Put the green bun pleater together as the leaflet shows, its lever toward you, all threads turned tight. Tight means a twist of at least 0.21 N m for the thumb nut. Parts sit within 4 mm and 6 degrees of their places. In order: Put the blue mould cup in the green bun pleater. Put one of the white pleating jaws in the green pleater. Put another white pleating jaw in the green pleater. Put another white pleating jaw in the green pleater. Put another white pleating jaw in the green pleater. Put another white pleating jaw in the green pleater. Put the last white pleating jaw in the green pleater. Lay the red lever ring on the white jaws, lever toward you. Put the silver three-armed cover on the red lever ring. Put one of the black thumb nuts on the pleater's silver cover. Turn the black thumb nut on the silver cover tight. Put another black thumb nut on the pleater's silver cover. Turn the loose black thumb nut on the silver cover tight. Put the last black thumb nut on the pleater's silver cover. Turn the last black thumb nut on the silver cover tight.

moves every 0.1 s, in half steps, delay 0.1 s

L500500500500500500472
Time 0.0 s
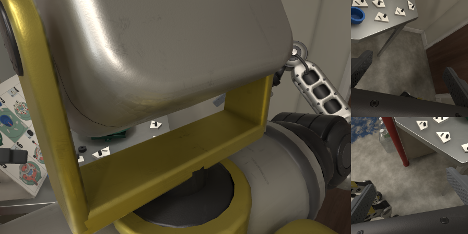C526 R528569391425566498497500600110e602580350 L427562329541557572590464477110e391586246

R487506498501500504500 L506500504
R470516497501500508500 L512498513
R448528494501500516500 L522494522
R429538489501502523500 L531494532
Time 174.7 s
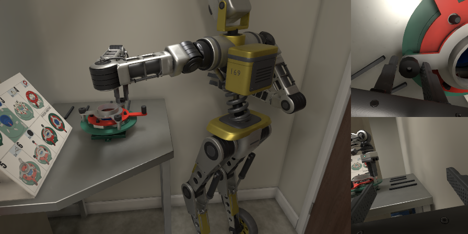C526 R543595557403475503504495600110e627603491 L438605501500600500444500417036e445554430

L500500500502390499500
L500500500502390499500
L500500500499390498500
L500500500499390498500
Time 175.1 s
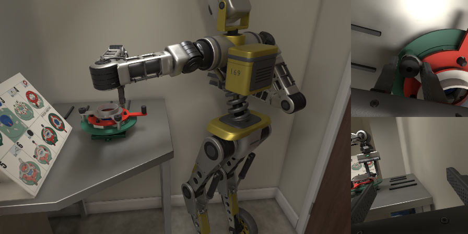C526 R543595557403475503504495600110e627603491 L438605501500600501524501403036e445553429

L500500500500390500500
L502500499500390500500
L500500500500390500500
L500500500500390500500
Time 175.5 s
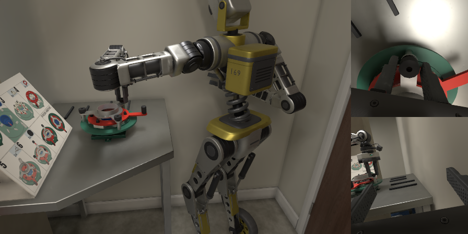C526 R543595557403475503504495600110e627603491 L438605501500600500588500452036e445554429

L500500500500390500500
L500500500500390500500
L500500500500390500500
L500500500500390500500
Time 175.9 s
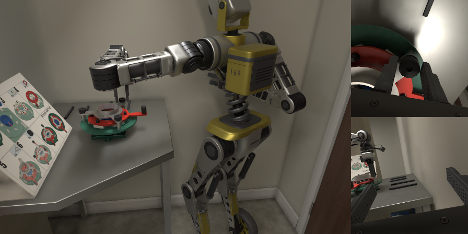C526 R543595557403475503504495600110e627603491 L438605501500600500594500533036e445554429

L500500500500390500500e498494501
L500500500499390498500
L500500500502388499500
L500502500500388500500
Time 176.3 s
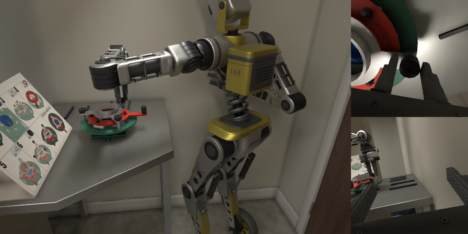C526 R543595557403475503504495600110e627603491 L438605501500600500539500592036e445553430

L500500500500390500500
L500500500500390500500
L500500500500390500500
L500500500499390498500
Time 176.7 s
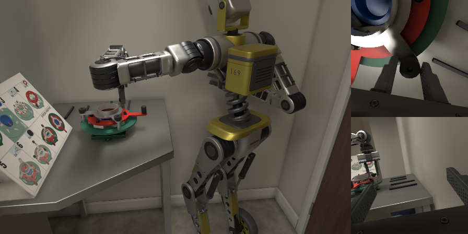C526 R543595557403475503504495600110e627603491 L438605501500600500457499590036e445553429

L500500500499390498500
L500500500500398500500
L500500500500436500500
hold
